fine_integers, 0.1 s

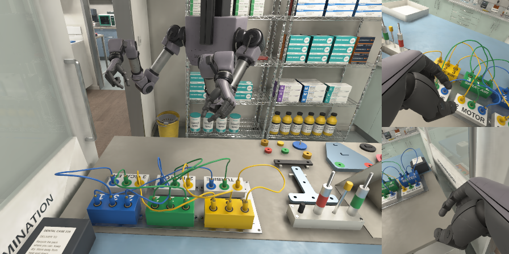R 499 -207 222, 1 71 -71, 98 -14 -12, 11, tips 15 28 124, 22 65 125, 5 44 74, -11 40 66, -27 38 59. L 584 262 221, 62 -35 -70, -37 -92 13, 11, tips 15 -28 124, 22 -65 125, 5 -44 74, -11 -40 66, -27 -38 59. Base. Camera 1166 542 537, -75 -45 -48, -51 86 1
49939,-20683,22204,-18990,-15662,-6607,1103,1547,2810,12396,2204,6465,12517,500,4361,7413,-1129,3990,6584,-2710,3786,5943,58410,26193,22111,26448,-4394,10523,1104,1490,-2833,12443,2206,-6498,12541,500,-4375,7391,-1134,-4043,6571,-2709,-3781,5927,0,0,0

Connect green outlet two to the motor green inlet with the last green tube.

done
